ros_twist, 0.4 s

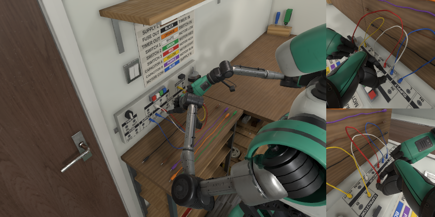R 567 -133 195, 83 -15 -53, -2 95 -30, 0, tips 13 36 124, 16 59 126, 7 44 67, -10 42 59, -21 41 53. L 567 22 175, 80 28 -53, -8 92 38, 7, tips 15 -31 124, 15 -63 125, 7 -44 72, -10 -40 63, -22 -40 57. Base. Camera 26 596 831, 56 -54 -63, -74 -66 -9

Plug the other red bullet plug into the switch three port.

right_twist: {linear: {x: 0.036, y: 0.134, z: -0.022}, angular: {x: 0.00, y: 0.00, z: 0.00}}
right_gripper: {position: 0.000}
right_thumb: {thumb_x: 0.000, thumb_y: 0.000, thumb_z: 0.000}
right_index: {index_x: 0.000, index_y: 0.000, index_z: 0.000}
right_middle: {middle_x: 0.000, middle_y: 0.000, middle_z: 0.000}
right_ring: {ring_x: 0.000, ring_y: 0.000, ring_z: 0.000}
right_little: {little_x: 0.000, little_y: 0.000, little_z: 0.000}
left_twist: {linear: {x: -0.038, y: 0.207, z: 0.018}, angular: {x: -0.10, y: -0.07, z: 0.39}}
left_gripper: {position: 0.008}
left_thumb: {thumb_x: 0.000, thumb_y: 0.000, thumb_z: 0.000}
left_index: {index_x: 0.000, index_y: 0.000, index_z: 0.000}
left_middle: {middle_x: 0.000, middle_y: 0.001, middle_z: 0.004}
left_ring: {ring_x: 0.000, ring_y: 0.000, ring_z: 0.004}
left_little: {little_x: 0.000, little_y: 0.001, little_z: 0.002}
cmd_vel: {linear: {x: 0.000, y: 0.000}, angular: {z: 0.000}}
